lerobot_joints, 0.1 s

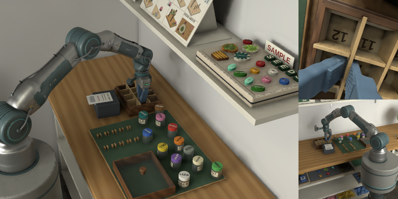R joints 14 58 66 1 56 25, 711 -165 37, 0 1 -100, 64 77 1, 4. Torso joints 180. Base. Camera -811 -1006 1201, 74 39 -56, 47 -88 1
{"j1.pos": 13.9, "j2.pos": 58.4, "j3.pos": 65.6, "j4.pos": 0.8, "j5.pos": 56.2, "j6.pos": 25.3, "grip.pos": 4, "t1.pos": 179.6, "forward.pos": 0.0, "left.pos": 0.0, "turn_left.pos": 0.0}

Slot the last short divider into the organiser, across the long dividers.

{"j1.pos": 13.9, "j2.pos": 58.5, "j3.pos": 65.5, "j4.pos": 0.8, "j5.pos": 56.2, "j6.pos": 25.2, "grip.pos": 16, "t1.pos": 179.5, "forward.pos": 0.2, "left.pos": 0.1, "turn_left.pos": 0.0}
